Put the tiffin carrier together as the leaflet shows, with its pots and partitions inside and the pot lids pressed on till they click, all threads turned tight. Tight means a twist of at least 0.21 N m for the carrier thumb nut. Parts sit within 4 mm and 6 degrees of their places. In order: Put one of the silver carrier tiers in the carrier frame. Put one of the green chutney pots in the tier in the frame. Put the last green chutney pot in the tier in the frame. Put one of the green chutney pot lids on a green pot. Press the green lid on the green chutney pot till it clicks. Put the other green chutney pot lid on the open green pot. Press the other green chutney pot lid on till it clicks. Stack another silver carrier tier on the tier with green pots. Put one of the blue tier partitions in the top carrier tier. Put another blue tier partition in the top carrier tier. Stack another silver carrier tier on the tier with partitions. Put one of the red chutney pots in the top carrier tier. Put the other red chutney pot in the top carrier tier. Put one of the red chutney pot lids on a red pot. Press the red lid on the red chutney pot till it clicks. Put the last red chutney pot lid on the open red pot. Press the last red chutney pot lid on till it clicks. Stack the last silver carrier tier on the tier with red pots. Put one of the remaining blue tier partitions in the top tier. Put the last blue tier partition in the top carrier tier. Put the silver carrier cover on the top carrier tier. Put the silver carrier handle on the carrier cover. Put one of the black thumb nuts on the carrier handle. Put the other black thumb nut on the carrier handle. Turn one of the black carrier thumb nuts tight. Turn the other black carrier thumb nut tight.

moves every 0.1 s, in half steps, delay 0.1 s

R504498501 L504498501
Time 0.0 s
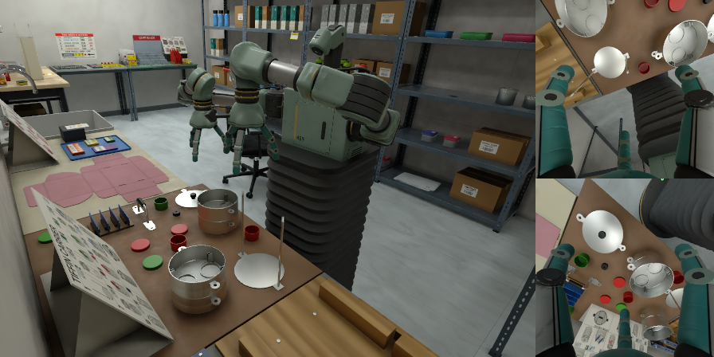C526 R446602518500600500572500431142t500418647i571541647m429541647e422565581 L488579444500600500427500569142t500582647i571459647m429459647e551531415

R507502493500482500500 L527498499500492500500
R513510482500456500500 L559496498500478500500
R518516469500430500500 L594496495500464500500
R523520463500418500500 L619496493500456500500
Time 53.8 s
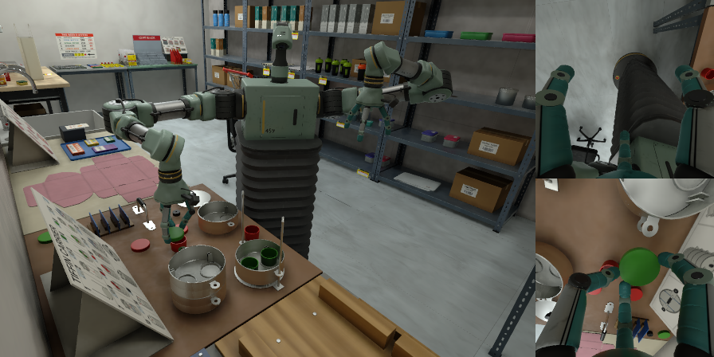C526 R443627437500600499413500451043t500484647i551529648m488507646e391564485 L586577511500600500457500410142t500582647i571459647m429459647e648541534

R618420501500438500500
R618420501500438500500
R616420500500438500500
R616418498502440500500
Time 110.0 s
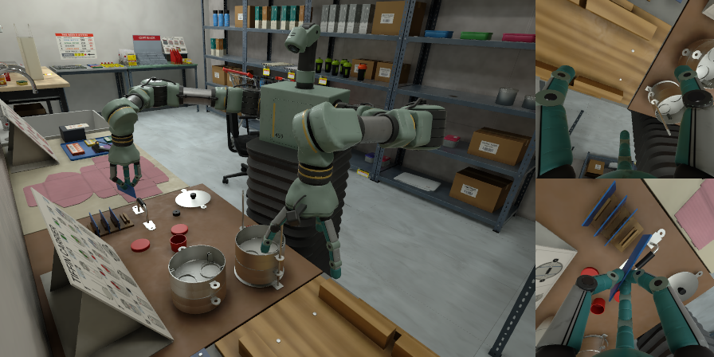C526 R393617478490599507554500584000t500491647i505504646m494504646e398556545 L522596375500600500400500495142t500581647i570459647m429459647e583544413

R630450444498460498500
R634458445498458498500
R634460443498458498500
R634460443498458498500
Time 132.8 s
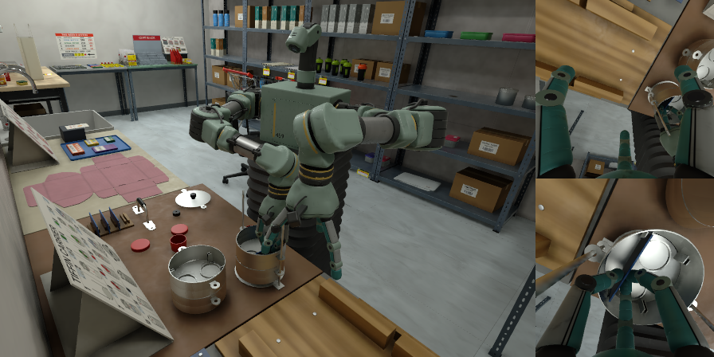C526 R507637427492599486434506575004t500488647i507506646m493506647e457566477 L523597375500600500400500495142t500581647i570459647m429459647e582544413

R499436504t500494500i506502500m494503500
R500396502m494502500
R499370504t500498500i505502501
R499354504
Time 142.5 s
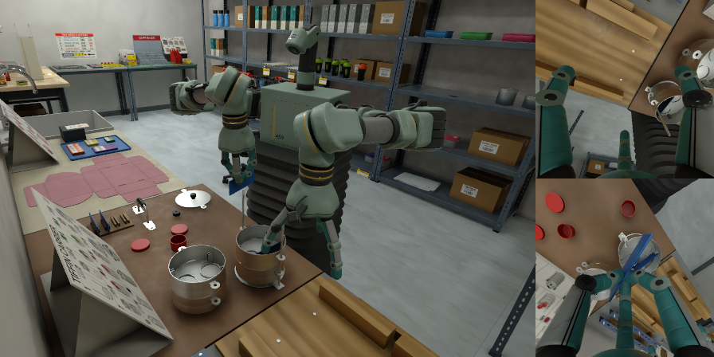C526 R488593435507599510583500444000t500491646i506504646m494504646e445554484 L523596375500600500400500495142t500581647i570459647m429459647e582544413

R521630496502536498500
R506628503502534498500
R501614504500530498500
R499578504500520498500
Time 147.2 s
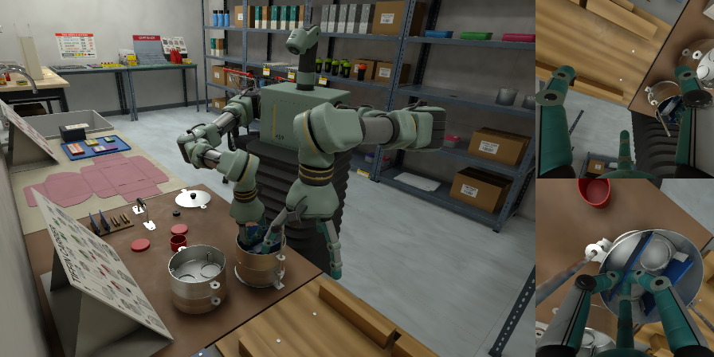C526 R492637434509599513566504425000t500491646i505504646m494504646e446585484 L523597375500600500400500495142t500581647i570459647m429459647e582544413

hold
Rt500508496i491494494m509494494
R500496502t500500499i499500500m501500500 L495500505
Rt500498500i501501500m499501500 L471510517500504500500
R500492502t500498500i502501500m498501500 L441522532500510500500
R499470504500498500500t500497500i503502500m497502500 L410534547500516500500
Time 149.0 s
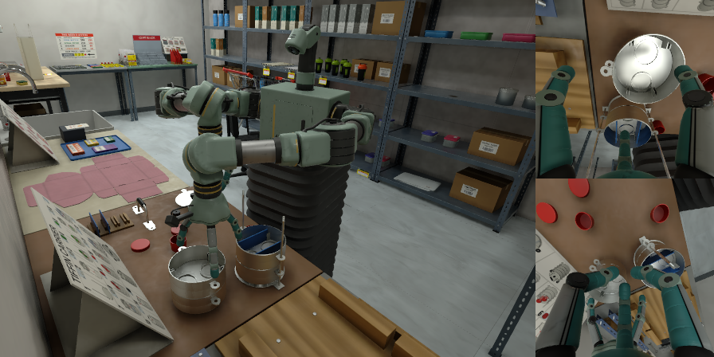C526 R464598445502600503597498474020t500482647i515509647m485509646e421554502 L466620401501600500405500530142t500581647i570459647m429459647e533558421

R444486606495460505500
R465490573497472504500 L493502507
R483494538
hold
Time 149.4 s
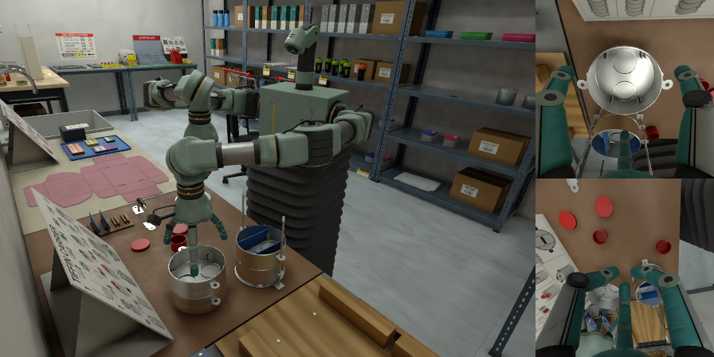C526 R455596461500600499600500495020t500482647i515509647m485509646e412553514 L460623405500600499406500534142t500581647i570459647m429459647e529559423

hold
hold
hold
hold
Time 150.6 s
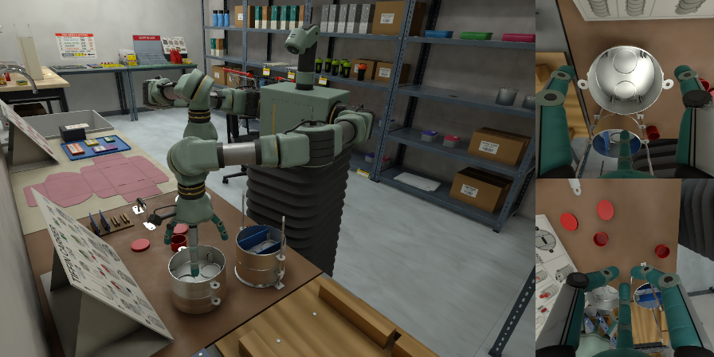C526 R455596461500600500600500495020t500482647i515509647m485509646e412553514 L460623405500600500406500534142t500581647i570459647m429459647e529559423

L503554507
L505572507
L503566505500498500500
L504542503
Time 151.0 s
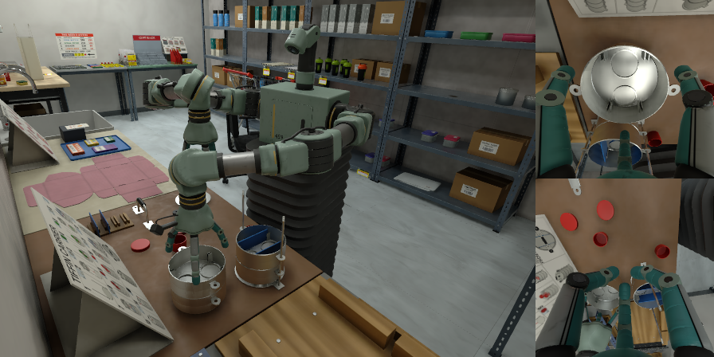C526 R455596461500600500600500495020t500482647i515509647m485509646e412553514 L460632405500600500406500534142t500581647i570459647m429459647e529565422

hold
hold
hold
hold
hold
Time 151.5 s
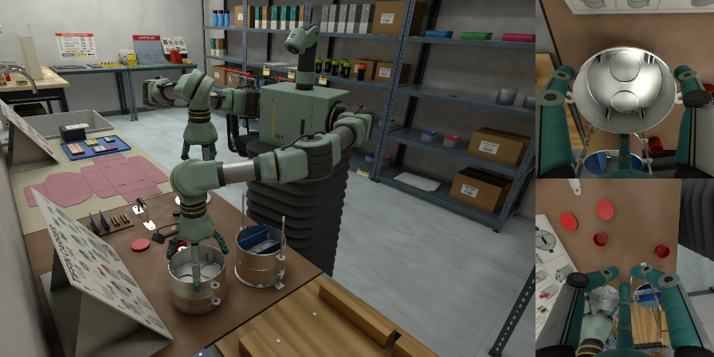C526 R455596461500600500600500495020t500482647i515509647m485509646e412553514 L460635405500600500406500533142t500581647i570459647m429459647e529567422

Lt500492500i493504500m507504500
Lt500489500i490506500m510506500
Lt500490499i490506500m509505499
Lt500499501i497502502m502501502
Lt500494503i489507505m511506505
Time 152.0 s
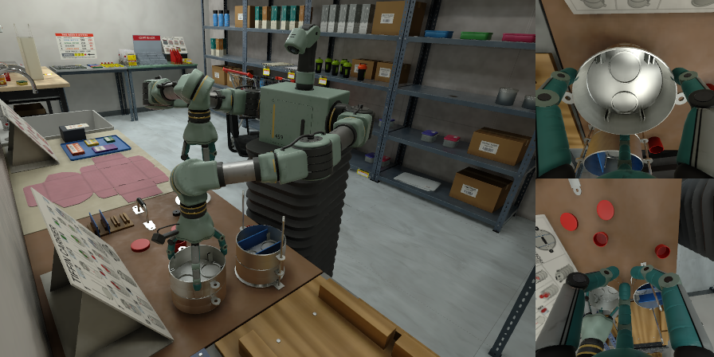C526 R455596461500600500600500495020t500482647i515509647m485509646e412553514 L460635405500600500406500533137t500576646i566462646m434462646e529567422

Lt500487504i480512505m520512506
L502484502t500484504i477514505m523513505
L502462502i478513504m521512504
L504426503i478512504
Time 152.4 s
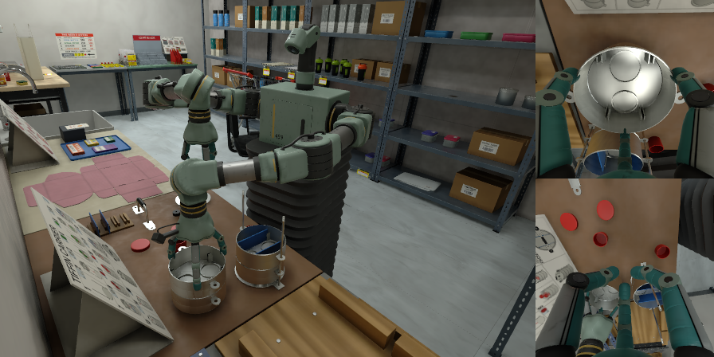C526 R455596461500600500600500495020t500482647i515509647m485509646e412553514 L460634405500600500406500533135t500576648i565463648m435463648e529566422

L509390506t500484503
L522368516e519430497
L538360527e534424492
L558368541e555426486
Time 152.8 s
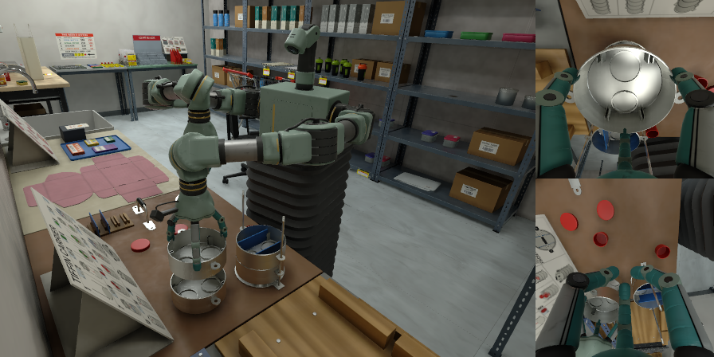C526 R455596461500600500600500495020t500482647i515509647m485509646e412553514 L462615407500600499406500533135t500576648i565462648m435463648e532555421

L578382553
L594400564
L605416572
L610424577
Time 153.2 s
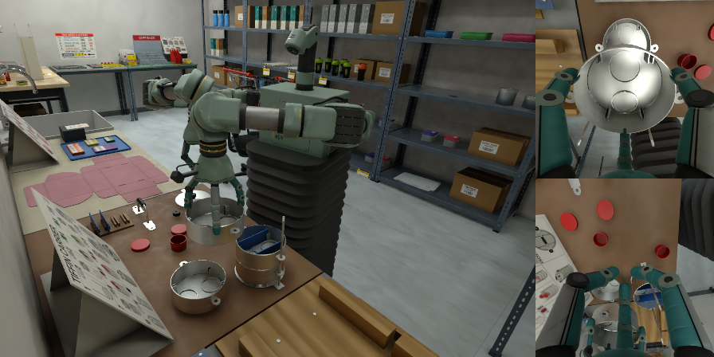C526 R455596461500600500600500495020t500482647i515509647m485509646e412553514 L476598416499600499406500533135t500576648i565462648m435463648e547543418

L612430579
L614432579
L613434581
L614454579
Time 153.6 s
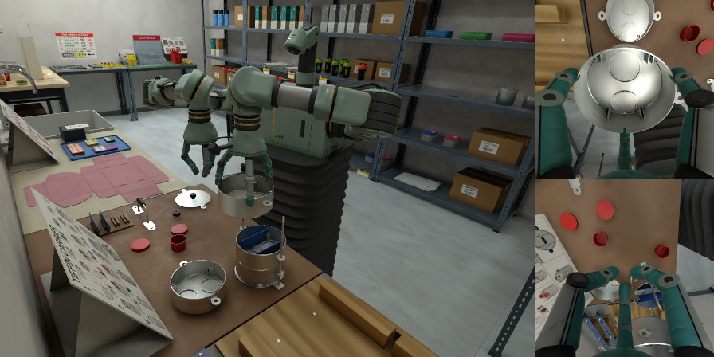C526 R455596461500600500600500495020t500482647i515509647m485509646e412553514 L494587428499600499406500533135t500576648i565462648m435463648e563537416

L612488579502500498500
L594532566
L565572546
L536580527
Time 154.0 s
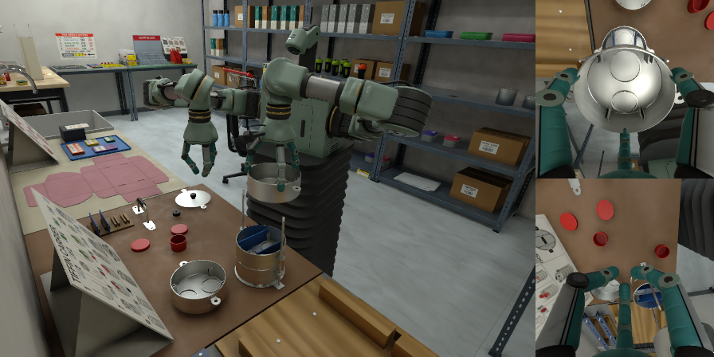C526 R455596461500600500600500495020t500482647i515509647m485509646e412553514 L510589439499600499406500533135t500576648i565462648m435463648e575539414

L514556513
hold
hold
L501498504
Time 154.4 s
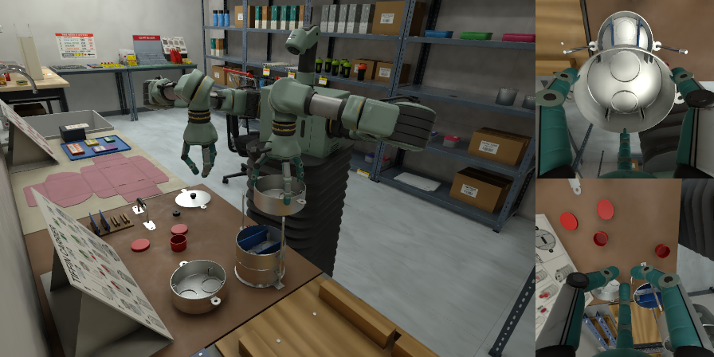C526 R455596461500600500600500495020t500482647i515509647m485509646e412553514 L511596440500600500406500533135t500576648i565462648m435463648e576544413

Li479514504
hold
hold
L498498502
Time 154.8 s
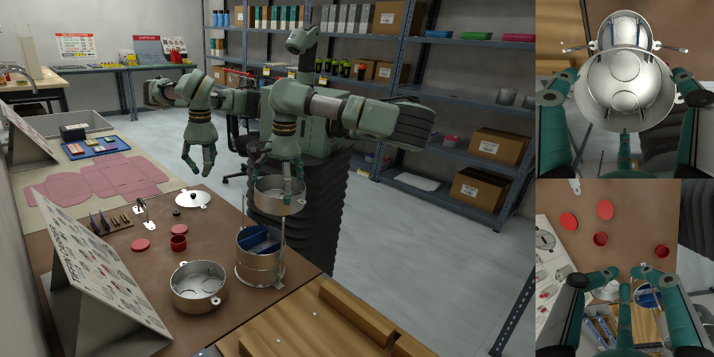C526 R455596461500600500600500495020t500482647i515509647m485509646e412553514 L512596440500600500406500533135t500576648i565463648m435463648e576544413

L498498502
L498498502
hold
hold
hold
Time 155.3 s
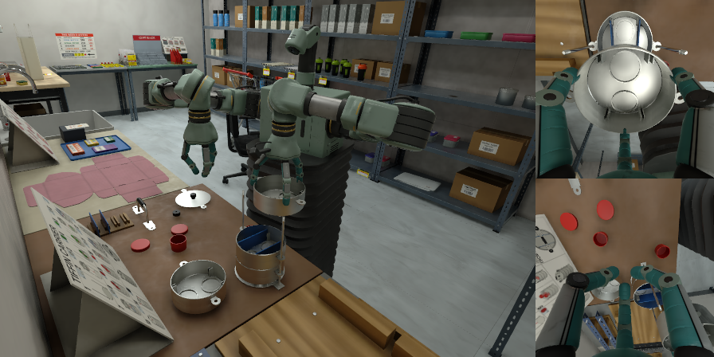C526 R455596461500600500600500495020t500482647i515509647m485509646e412553514 L511597440500600500406500533135t500576648i565463648m435463648e575544413

L482498487
L463498471
L449502458500498500500
L447504458
R500498502 L456506464
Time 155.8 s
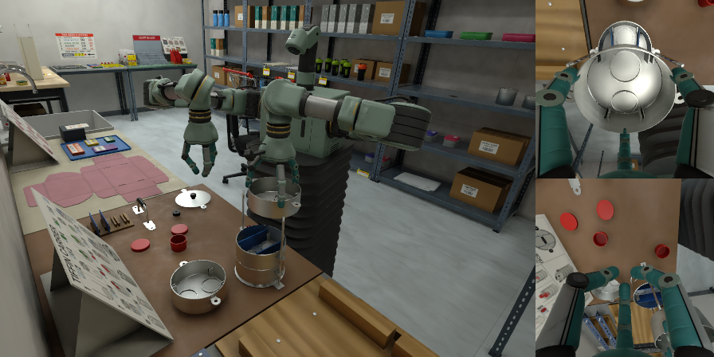C526 R455596461500600500600500495020t500482647i515509647m485509646e412553514 L506597435500600500406500533135t500576648i565463648m435463648e571544413

L464508471
L479512482
L491516494
L498520500
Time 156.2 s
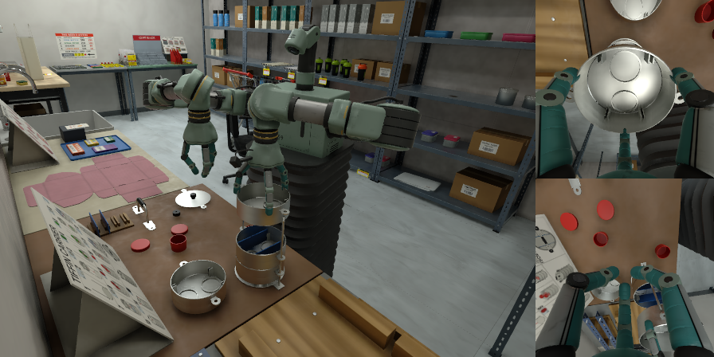C526 R455596461500600500600500495020t500482647i515509647m485509646e412553514 L500599430500600500405500532135t500576648i565463647m435463648e568545413

L502520502
L502514502
hold
hold
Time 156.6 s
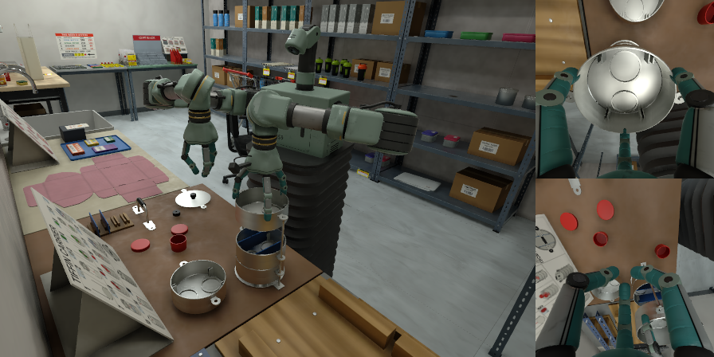C526 R455596461500600500600500495020t500482647i515509647m485509646e412553514 L500603430500600500405500532135t500576648i565463648m435463648e568547412

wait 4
L501494504i478512504m520512504
hold
hold
L501524504
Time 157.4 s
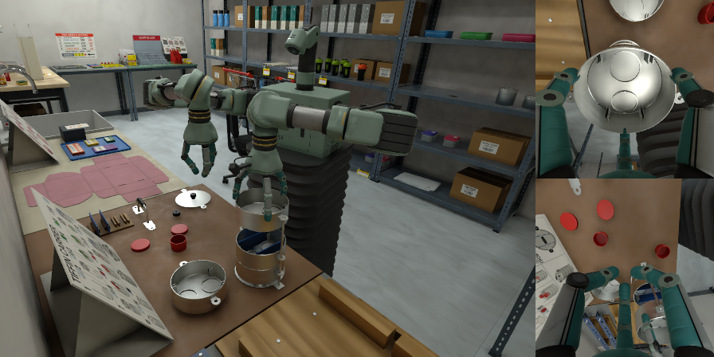C526 R455596461500600500600500495020t500482647i515509647m485509646e412553514 L500603430500600500405500532135t500576648i565462648m435463648e568547412

L501554504
L504584503
L502590502
L502576502
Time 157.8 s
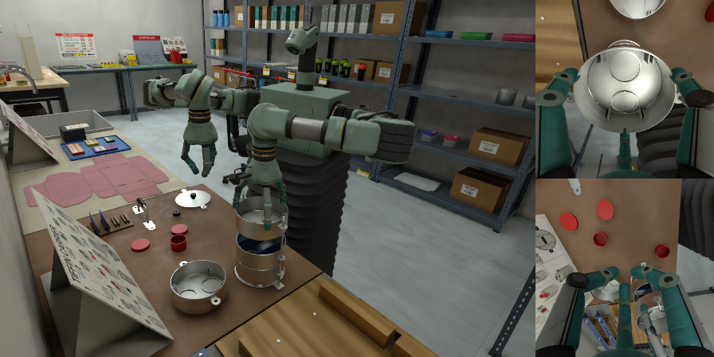C526 R455596461500600500600500495020t500482647i515509647m485509646e412553514 L500613430500600500405500532135t500576648i565462648m435463648e567554411

L501556504
L501530504
hold
hold
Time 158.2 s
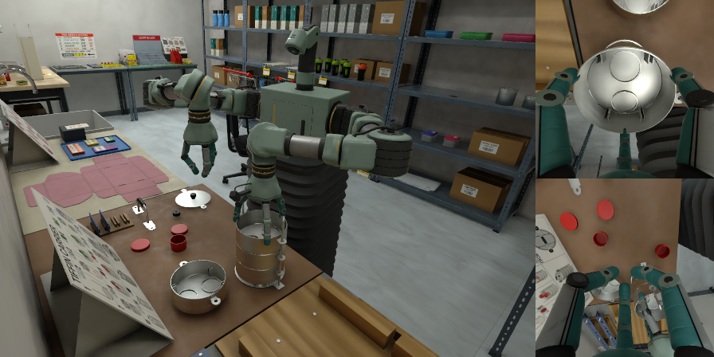C526 R455596461500600500600500495020t500482647i515509647m485509646e412553514 L500621430500600500405500532135t500576648i565462647m435463648e567558410

L502498502
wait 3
R489524502500476500500 Lt500488503i484510504m515509504
R478552500500452500500 L502496502t500496501i495503502m505503502
R465580500500428500500 Lt500501500i501500500m499500500
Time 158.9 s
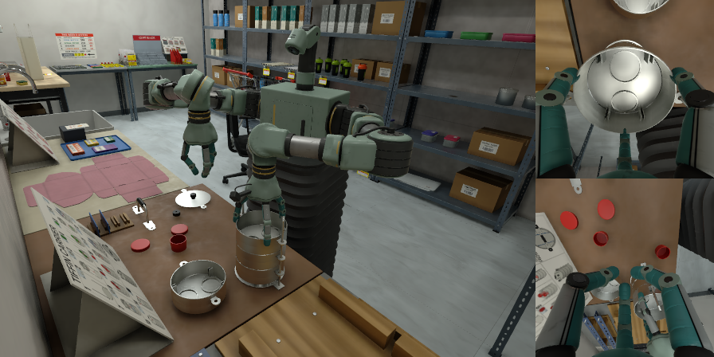C526 R454599461500600500600500505020t500482647i515509647m485509646e411554515 L500621430500600500405500532136t500576648i566462647m434462648e567558410

R462590499500420500500 L500492502t500502500i502499500m498499500
R461592501500416500500 L502470502t500502500i502499500
R461592501500416500500 L504442501
R462590499500416500500 L514408499
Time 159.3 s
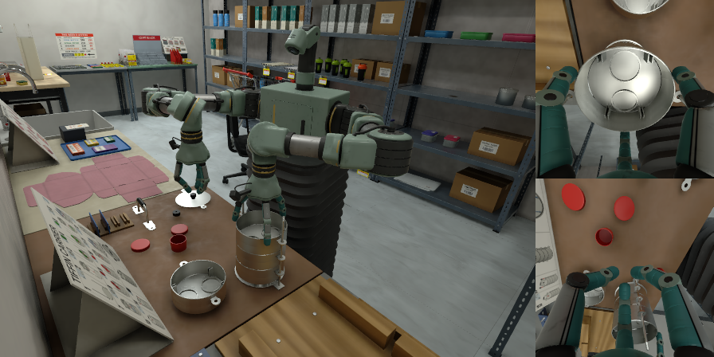C526 R447615460500600500587500549020t500482647i515509647m485509646e408561518 L500618430500600500405500533141t500579647i568461647m432461648e568556411

R462590499498416500500 L528390493500498500500t500501500i501499500m499499500e529442507
R462592499498416500500 L552392483500490500500t500502499m499499499
R462592499498416500500 L572408474500480500500m498499499
R464590500500418502500 L589432469500468500500m499499499
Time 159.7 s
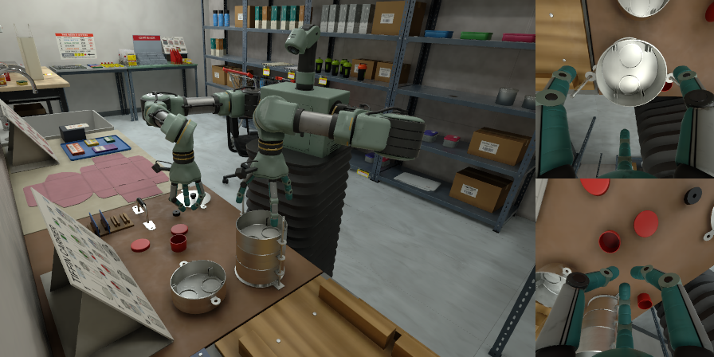C526 R441630460501600500555500583020t500482647i515509647m485509646e406567521 L506601428500600500404500528142t500581647i569460647m431461647e575547412

R465582500500424502500 L597452467500458500500i501500499
R476556500500446502500 L600466465500454498500
L602476465500452498500
L602480465500452498500
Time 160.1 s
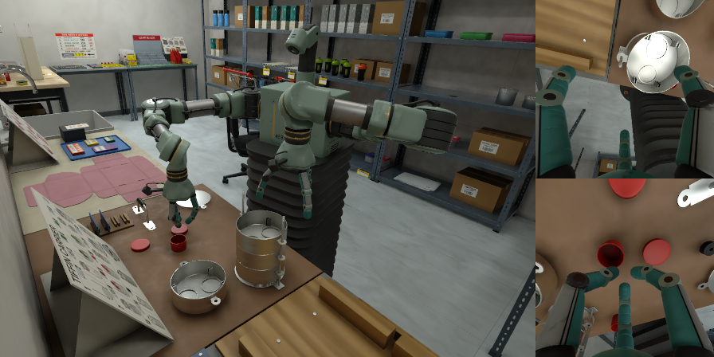C526 R436641459500600500524500597020t500482647i515509647m485509646e406571522 L522595422500600500400500505142t500581646i570460646m431460647e592545414

L602482465500452500500m499500500
R501498504 L602484463500452500500
L600492463500452500500
L591508468500454498500
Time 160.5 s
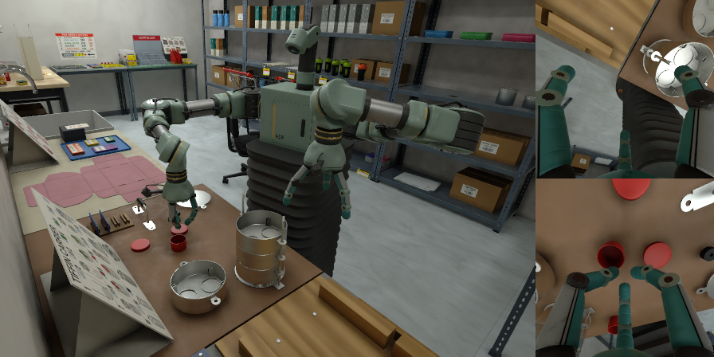C526 R436641459500600500523500597020t500482647i515509647m485509646e406572522 L539593416499600500403499478142t500581646i570460646m430460647e608547418

L578524473498458498500
R500498502 L551524485498470498500
hold
hold
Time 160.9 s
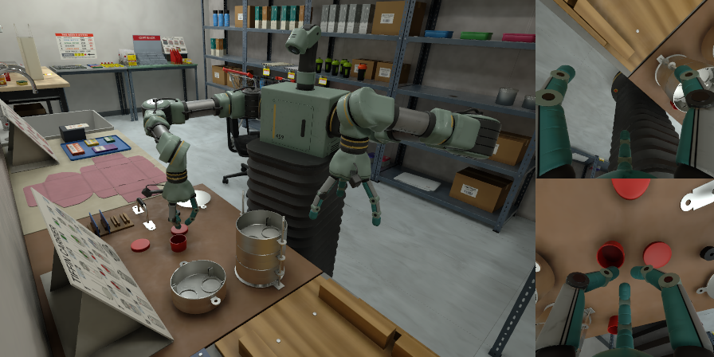C526 R436641459500600500523500597020t500482647i515509647m485509646e406572522 L549596412500600500409500459142t500581646i570460646m430460647e618551421

L500498502
hold
L500498502500500500500
hold
R502500502 Lt500495500i495502500m503501500
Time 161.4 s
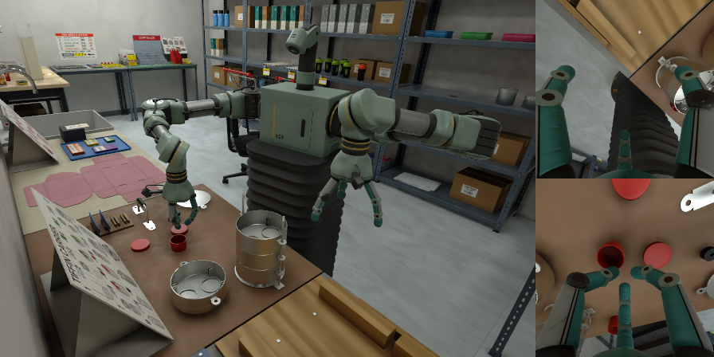C526 R436641459500600500523500597020t500482647i515509647m485509646e406572522 L549596411500600500409500459142t500581646i570460646m430460647e618551421

R502516500 Lt500487500i489506500m510505500
R500534500 Li489506500m510505500
R500550500 Lt500491500i490506500m509505499
R500554500 Lt500494500i489506500m509505499
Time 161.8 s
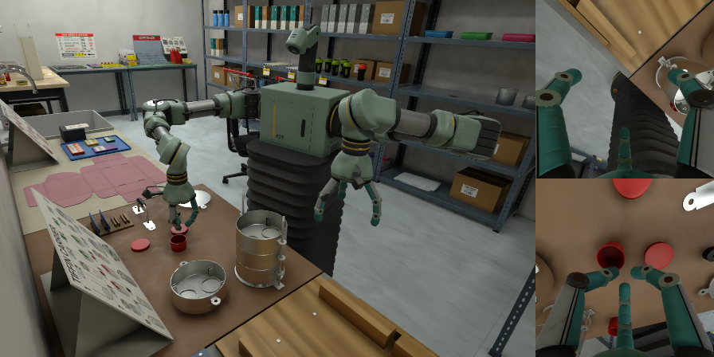C526 R436644459500600500523500597020t500482647i515509647m485509646e406574522 L549596411500600500409500459123t500569647i560466647m439465647e618551421

R500548502 Lt500495500i489506500m509505500
R500536502 Lt500495500i489506500m510506500
R499522504 Lt500494500i489506500m511506500
Lt500493500i489506500m510506500
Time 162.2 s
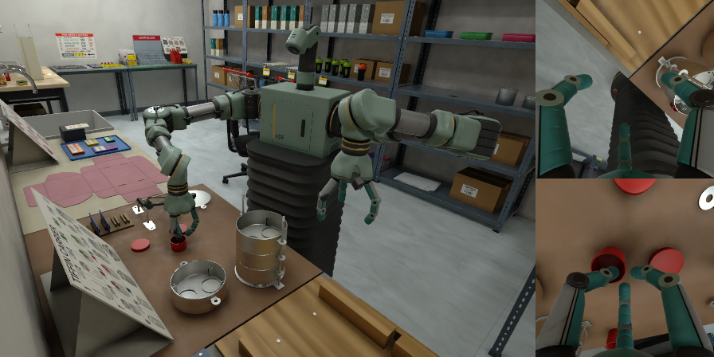C526 R436652459500600500523500597020t500482647i515509647m485509646e407579521 L549596411500600500409500459101t500562647i547473646m450471647e618551421

Lt500492500i490506500m510506500
Lt500491500i490506500m510506500
Lt500491500i490506500m510506500
Lt500491500i490506500m510506500
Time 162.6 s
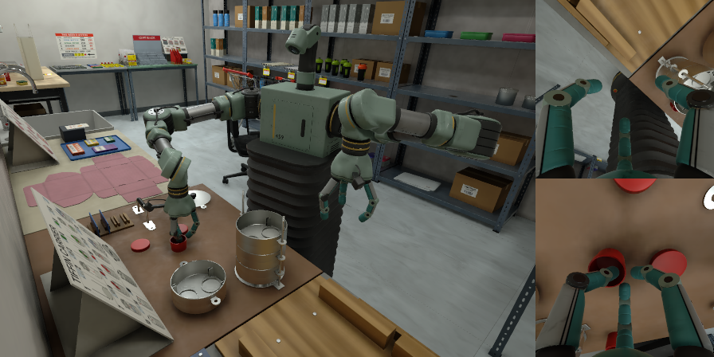C526 R436653459500600500523500597020t500482647i515509647m485509646e407579521 L549596411500600500409500459076t500552647i535479647m462478647e618551421

Lt500489500i490506500m510506500
Lt500488500i490506500m511506500
Lt500488500i490506500m511506500
R498498502 Lt500488500i490506500m511506500
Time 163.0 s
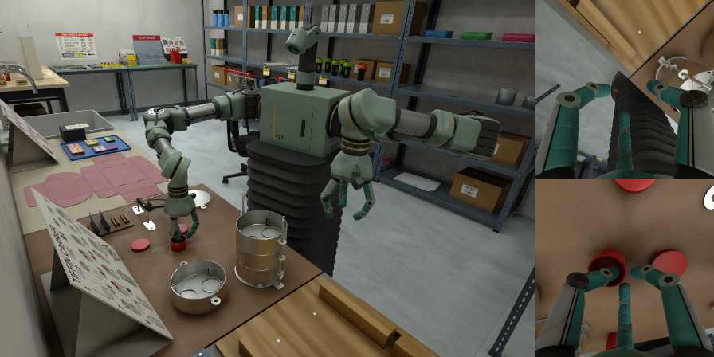C526 R436653459500600500523500597020t500482647i515509647m485509646e407579521 L549596411500600500409500459049t500539647i524486647m474485647e618551421

Lt500487500i495503500m509505500
Lt500487500i496502500m505503500
Li499501500m501501500
Lt500497499i494504498m506504498
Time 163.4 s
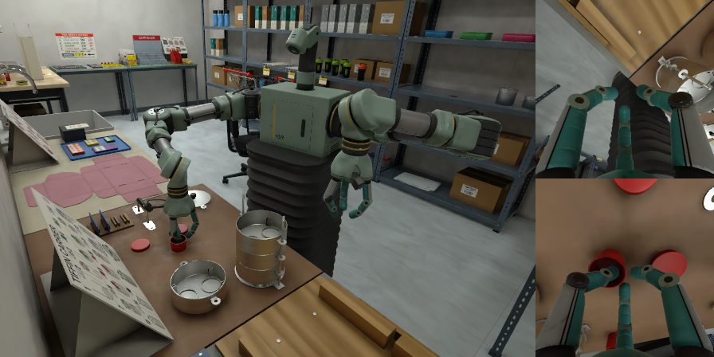C526 R436653459500600500523500597020t500482647i515509647m485509646e407579521 L549596411500600500409500459026t500524647i517490647m483490647e618551421

Lt500497500i499500500m501501500
Rt500505500i495497500m504498500 Lt500497499i497502499m504502499
Lt500494498i494503497m506503497
Rt500505500i495497500 Lt500499500i501500500m501500500
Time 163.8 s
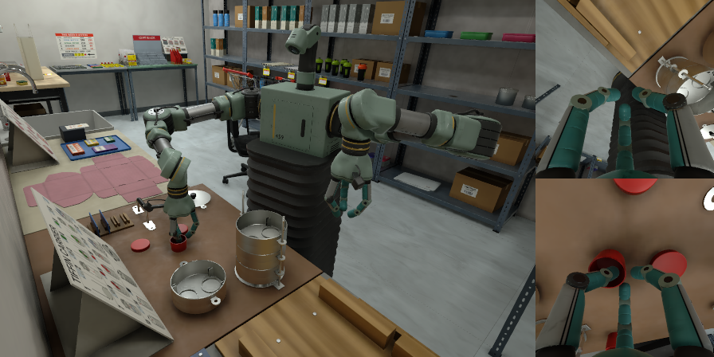C526 R436653459500600500523500597016t500484647i514508647m486508646e407579521 L549596411500600500409500459018t500519646i514492646m486492646e618551421

Rt500505500i495496499m504498500 Lt500500501i503498501m497499501
Rt500505500i495497499m504498500
Rt500505500i495497500m504498500
Rt500501500i499500500m504497500
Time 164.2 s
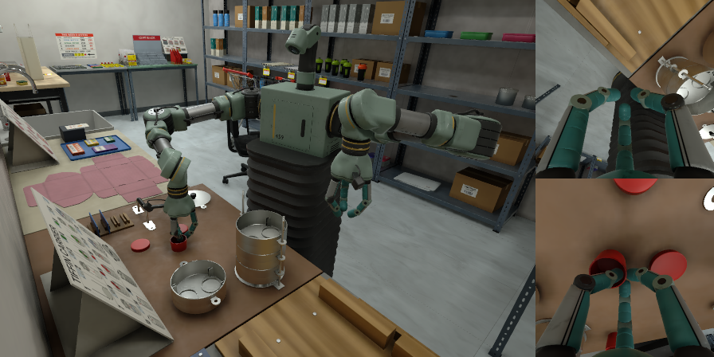C526 R436653459500600500523500597005t500490647i508505647m490506647e407579521 L549596411500600500409500459019t500518647i515491646m485492646e618551421

Rt500503498i497498498m502498498
Rt500506496i493495495m506496496
Rt500510495i489493493m509494494
R502484502500494500500i490493493
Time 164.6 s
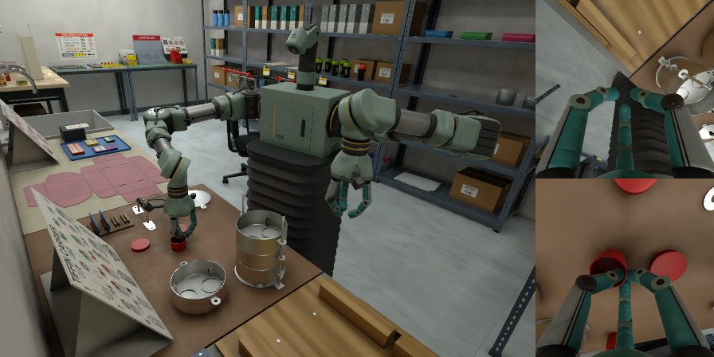C526 R436653459500600500523500597002t500491646i507505646m492505646e407579521 L549596411500600500409500459020t500518647i515491646m484492647e618551421

R502464502500482500500
R509434497500462500500i491492494
R516408491500442500500
R530392479500424500500
